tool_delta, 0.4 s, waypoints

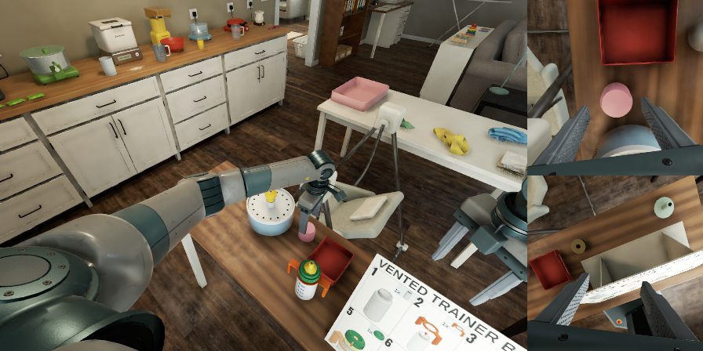R 380 480 232, 0 100 0, 29 0 -96, 82. L 160 725 549, 0 100 0, -59 0 -81, 82. Base. Camera 808, 0 68 74, 100 0 0

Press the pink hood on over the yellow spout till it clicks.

R500500500500500500500 L500502561 B500500500
